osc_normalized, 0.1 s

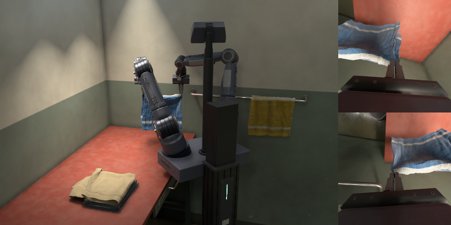R 449 -111 1196, 26 -15 -95, 52 86 1, 3. L 577 103 1196, 26 -15 -95, 52 86 0, 3. Base. Camera -1423 964 1768, 84 -44 -32, -47 -88 -2

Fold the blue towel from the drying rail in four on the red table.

[0.025, -0.014, -0.065, 0.011, 0.005, -0.033, 0.99, 0.061, -0.034, -0.059, 0.008, -0.001, -0.042, 1.00, 0.000, 0.000, 0.000]
